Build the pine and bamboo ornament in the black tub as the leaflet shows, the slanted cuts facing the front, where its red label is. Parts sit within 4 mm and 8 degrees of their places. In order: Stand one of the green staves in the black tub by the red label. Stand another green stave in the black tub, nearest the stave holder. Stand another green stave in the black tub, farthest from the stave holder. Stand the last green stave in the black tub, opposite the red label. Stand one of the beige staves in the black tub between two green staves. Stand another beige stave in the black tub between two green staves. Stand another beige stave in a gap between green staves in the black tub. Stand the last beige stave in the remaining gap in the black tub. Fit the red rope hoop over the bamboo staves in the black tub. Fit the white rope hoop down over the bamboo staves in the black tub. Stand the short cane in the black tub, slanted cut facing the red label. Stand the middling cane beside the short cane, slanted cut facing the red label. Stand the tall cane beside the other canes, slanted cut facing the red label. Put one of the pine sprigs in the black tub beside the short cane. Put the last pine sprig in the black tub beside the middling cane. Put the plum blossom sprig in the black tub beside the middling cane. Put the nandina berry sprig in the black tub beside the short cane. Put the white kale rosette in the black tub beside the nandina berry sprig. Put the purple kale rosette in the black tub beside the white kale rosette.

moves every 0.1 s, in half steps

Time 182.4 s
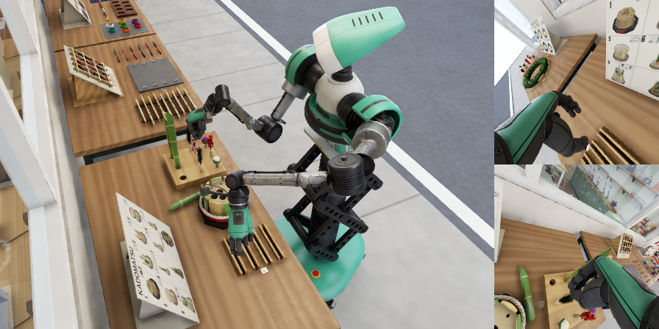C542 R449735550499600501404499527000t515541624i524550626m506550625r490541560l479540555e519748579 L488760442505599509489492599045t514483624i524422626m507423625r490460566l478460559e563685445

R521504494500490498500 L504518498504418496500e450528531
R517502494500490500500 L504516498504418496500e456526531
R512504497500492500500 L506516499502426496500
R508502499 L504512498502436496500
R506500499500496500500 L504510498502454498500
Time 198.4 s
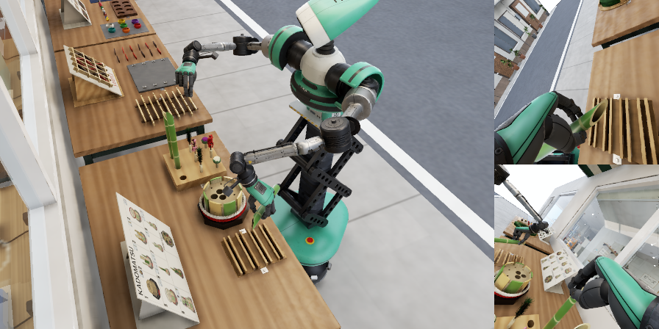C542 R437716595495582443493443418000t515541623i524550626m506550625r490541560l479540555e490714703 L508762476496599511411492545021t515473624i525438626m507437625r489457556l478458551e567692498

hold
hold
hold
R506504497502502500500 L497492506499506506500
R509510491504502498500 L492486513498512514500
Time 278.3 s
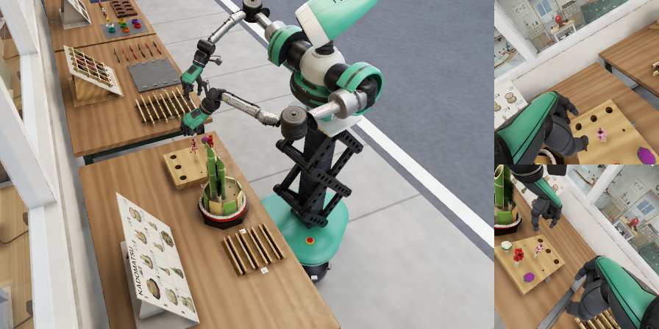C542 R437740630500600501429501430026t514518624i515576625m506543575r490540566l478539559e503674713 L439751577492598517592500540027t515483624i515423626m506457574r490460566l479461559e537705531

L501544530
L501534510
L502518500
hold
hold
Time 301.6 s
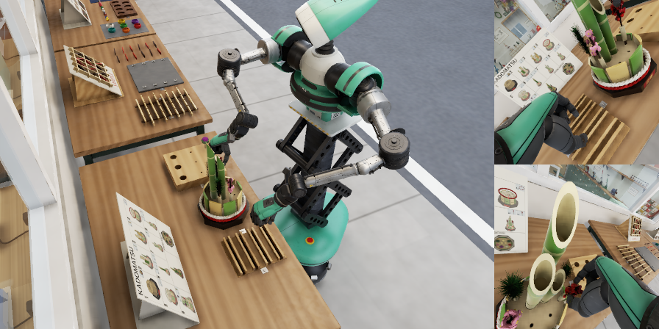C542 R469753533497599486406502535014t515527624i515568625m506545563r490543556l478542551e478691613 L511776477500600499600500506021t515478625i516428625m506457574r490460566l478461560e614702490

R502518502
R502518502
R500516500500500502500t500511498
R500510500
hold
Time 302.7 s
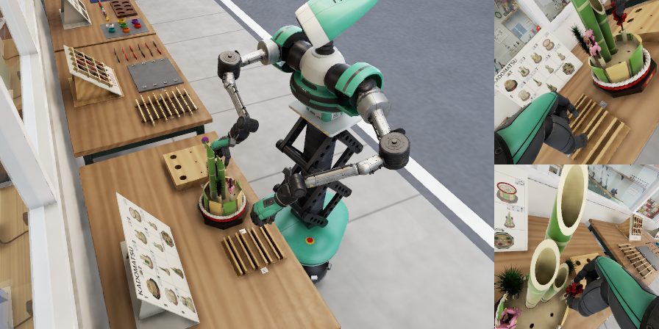C542 R469758533496599486406501535016t514526625i515568625m506545563r490543556l478542551e478693613 L511776477500600499600500506021t515478625i516428625m506457574r490460566l478461560e614703490

Rt500498500i500502500
Rt500498500i500502500
Rt500498500i500503500
Rt500497500i500502500m500499503r500498502l500499501
Rm500499506r500499504l501497503
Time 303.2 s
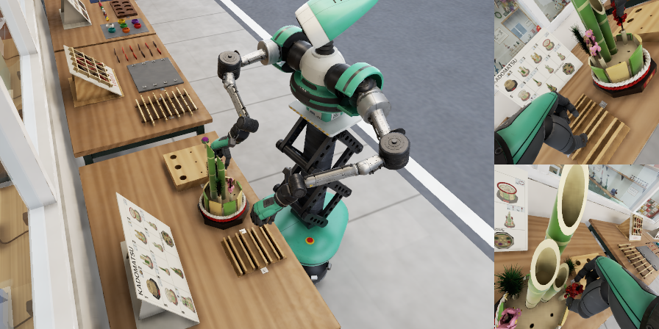C542 R469758533496599486406501535020t514523625i515572625m506545564r490542556l478541551e478693613 L511776477500600499600500506021t515478625i516428625m506457574r490460566l478461560e614703490

Rm500500506r500497505l501498505
Rt501499500m500500506r500499506l500499503
Rm500500502l500500502
Rm500500502r500500504l500500502
Rm500500502r500500502
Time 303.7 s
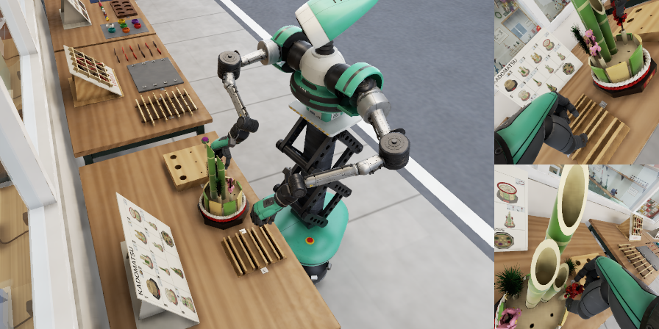C542 R469758533496599486406501535022t515521625i515572625m506544571r490540563l478539556e478693613 L511776477500600499600500506021t515478625i516428625m506457574r490460566l478461560e614703490

Rr500500502l501500502
R500496502m500500502 L500500504500498500500t500503500i499497501
R500478502m500500502l500500502 L494496521502494500500t500506500i499494501
R500456504m500500502 L489494543504488500500i500495500
R494438515500494500500l500500501 L482488572504482500500
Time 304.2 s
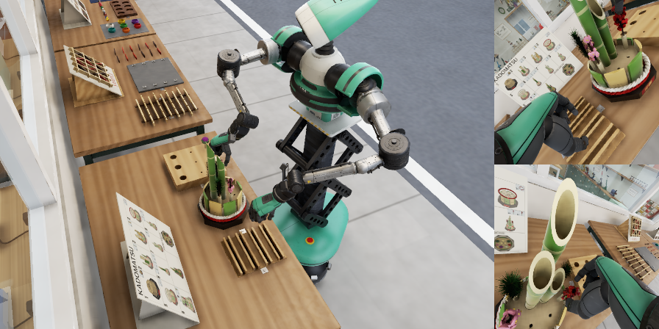C542 R469752534496599486406501535022t515521625i515572625m506543574r490540566l478539559e478691614 L509776483499600501599500513029t514484625i515422626m506457574r490460566l478461560e614703490

R488436537502488500500 L477488596504476500500e486500498
R476454568504478500500 L471484609506472503500e476502497
R465478597504468500500e455472616 L469484613508470503500
R461496612506462501500e458480636 L471486613508468501500
R461494612506462501500e472484640 L469484613506468501500
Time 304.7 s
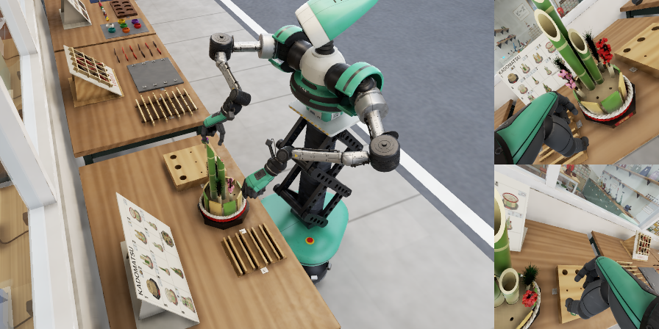C542 R462744555499599489401500510022t515521625i515572625m506543574r490540566l479539560e469684636 L502772511497600506593501537030t515484625i515422625m506457574r490460566l478461560e607705490

R461494610506462501500 L467484611506470503500
R461494610506464501500 L464486609506470503500
R461496610506464503500 L460490608506468503500
R461494610504462502500 L450490607506468503500
R461496612506462501500e548512646 L440492600506470503500e382532545
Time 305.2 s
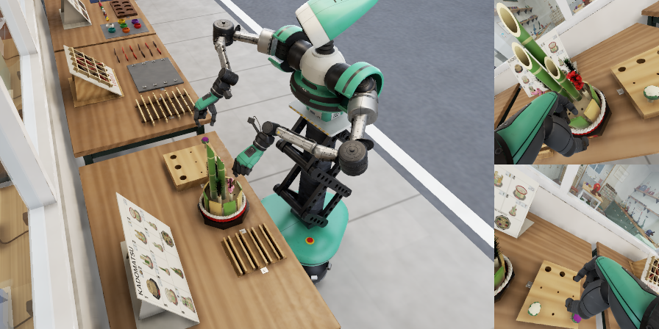C542 R452743583500600493403498477022t515521625i515572625m506543574r490540566l479539560e470685674 L491769539492599509579501561030t515484625i515422625m506457574r490460566l478461560e584714494

R461496614506462501500e561514638 L435494597506470503500e381528557
R461494612506464501500 L431496593504470504500e385526569
R461494610504464500500 L427498590504470504500e392524582
R463494611504462500500 L425496590504470504500e401518591
R463496611506462501500 L428498588506470505500e411514597
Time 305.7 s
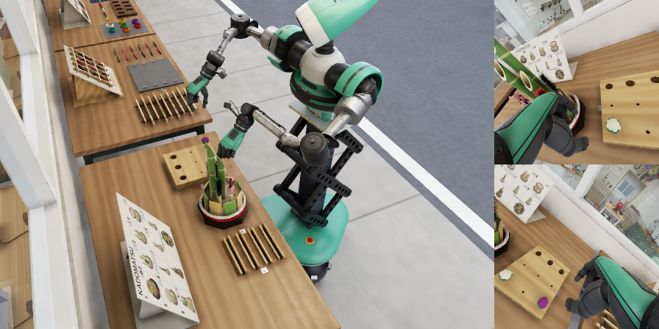C542 R443741612501600497416500446022t515521625i515572625m506543574r490540566l479539560e489691705 L472768562486598510560501580030t515484625i515422625m506457574r490460566l478461560e556720513

R466494603506464503500 L439512576504474504500
R470494589504468502500 L455528557502482504500
R477494564502478500500 L477536530502490504500
R488498539502486500500 L491534509
R496498516 L500520498
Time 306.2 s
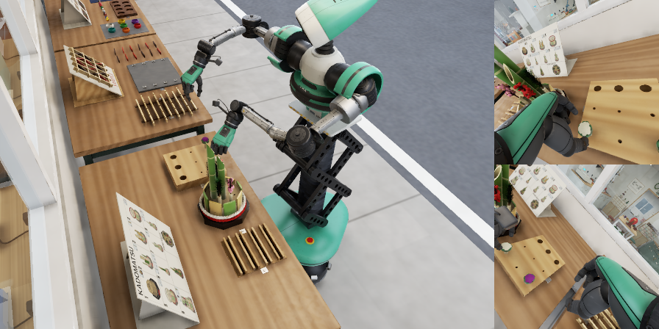C542 R437741630500600500428500430022t515521625i515572625m506543574r490540566l479539560e502696716 L464775572482598510550500587030t515484625i515422625m506457574r490460566l478461560e545724529

R500498504502498500500
R500500500 L500500498
hold
hold
hold
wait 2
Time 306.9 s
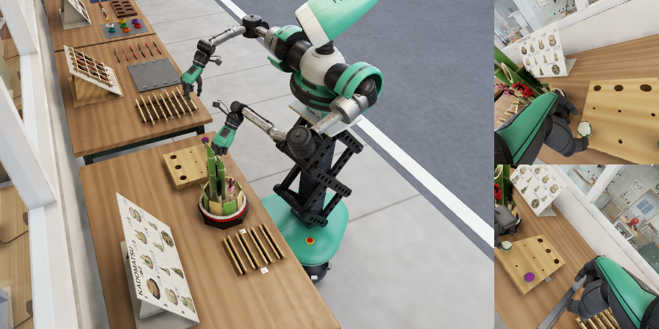C542 R437741630500600500428501430022t515521625i515572625m506543574r490540566l479539560e502696716 L464775572482598510550500587030t515484625i515422625m506457574r490460566l478461560e546725529

hold
L500512500500500498500
L500524500
L500534500
L500536500498500500500
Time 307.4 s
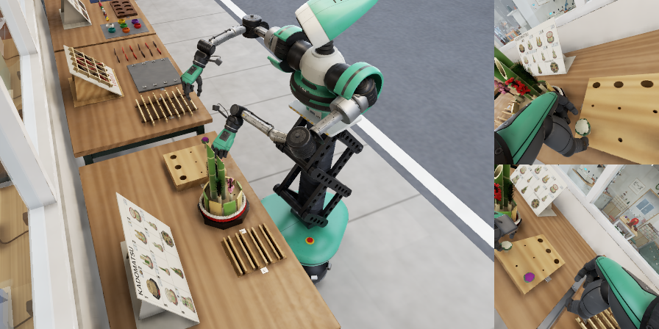C542 R437741630500600500428501430022t515521625i515572625m506543574r490540566l479539560e502696716 L464780572483598510550500587030t515484625i515422625m506457574r490460566l478461560e546726530

L500528500e500504504
L502518500
hold
hold
hold
L500500500t501493500i500505500
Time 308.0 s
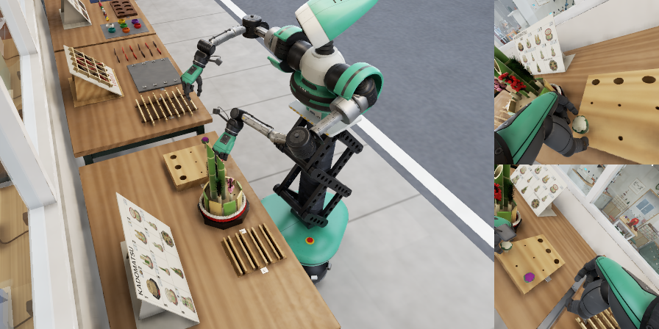C542 R437741630500600500429501430022t515521625i515572625m506543574r490540566l479539560e502696716 L464784572483598509550501587030t515484625i515422625m506457574r490460566l478461560e546727530

hold
Lt500494500i500505500
Lt500495500i500505500
Lt500496500i500505500
Lt500499500i500501500
Lt500495499i500505499m500500499r500500499l501500499
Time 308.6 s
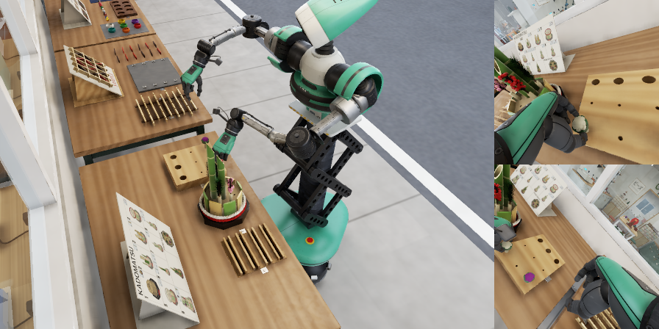C542 R437741630500600500428501430022t515521625i515572625m506543574r490540566l479539560e502696716 L464784572483598509550501587019t515477625i515428626m506457574r490460566l478461560e546727531

Lt501491498i501509498m500500497r500500497l501500497
Lt500488497i501512497
Lm500500497r500500497l501500497
Lt500488497i501512497m500500497r500500497
Lt501488497m500500497r500500497l500500498
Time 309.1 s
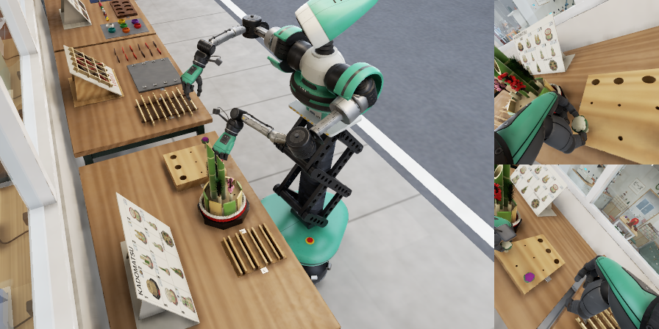C542 R437741630501600500428501430022t515521625i515572625m506543574r490540566l479539560e502696716 L464784572483598509550501587018t515476624i515429625m507457569r490460561l479461555e546727531

Li502512498m500500497r500500497l500500498
hold
Lm500500497r500499497l500499498
L500488500
L500470500m500500497l500499498
